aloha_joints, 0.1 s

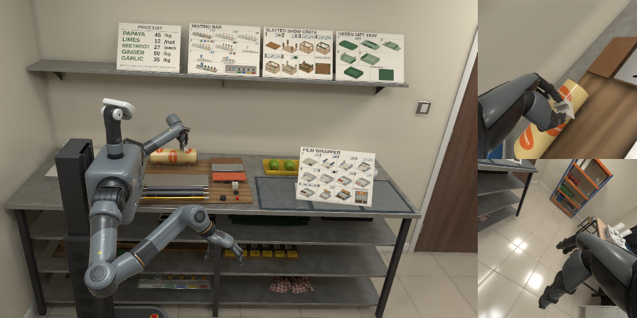R joints 2 65 1 138 49 -83 43, 489 -303 187, 0 -1 -100, 100 -1 0, 96, tips 17 -13 122, 29 106 123, 6 107 125, -18 107 121. L joints -24 47 51 106 28 -89 42, 261 750 170, 0 1 -100, -27 -96 -1, 8, tips 15 -29 123, 25 -63 125, 6 -45 64, -14 -42 56. Torso joints 675. Base. Camera 438 -1417 1131, 7 90 -43, 100 -5 6
[-0.424, 0.825, 0.883, 1.844, 0.497, -1.551, 0.735, 0.09, 0.015, -0.029, 0.123, 0.025, -0.063, 0.125, 0.006, -0.045, 0.064, -0.014, -0.042, 0.056, 0.027, 1.142, 0.015, 2.407, 0.847, -1.450, 0.755, 1.00, 0.017, -0.013, 0.122, 0.029, 0.106, 0.123, 0.006, 0.107, 0.125, -0.018, 0.107, 0.121, 0.675, 0.000, 0.000, 0.000]

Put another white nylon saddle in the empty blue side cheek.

[-0.503, 0.723, 0.936, 1.995, 0.475, -1.630, 0.787, 0.00, 0.023, -0.061, 0.110, 0.022, -0.031, 0.109, 0.006, -0.044, 0.064, -0.013, -0.042, 0.057, 0.027, 1.142, 0.010, 2.405, 0.843, -1.447, 0.755, 1.00, 0.017, -0.013, 0.122, 0.029, 0.106, 0.124, 0.006, 0.107, 0.125, -0.018, 0.107, 0.121, 0.677, 0.000, 0.000, 0.000]
